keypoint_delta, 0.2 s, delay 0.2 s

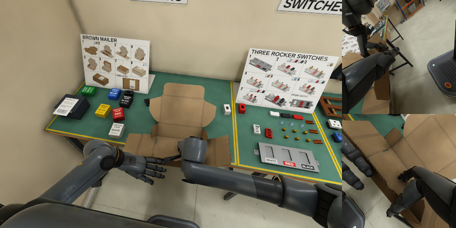R 57 664 269, 7 97 -23, -11 24 96, 93, tips 17 -6 124, 29 102 125, 6 104 123, -17 97 121. L -128 663 203, 1 100 1, -100 1 -2, 26, tips 59 -103 74, 33 -143 97, 6 -150 106, -22 -145 96. Base. Head 10 52. Camera 1515, 0 79 62, 100 0 0

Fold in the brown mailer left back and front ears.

R501512501501493495501501483t500500500i500500501m500495502r500500500 L438495508471493503471504497t499500500i500500500m500497496r500501501 B500500500
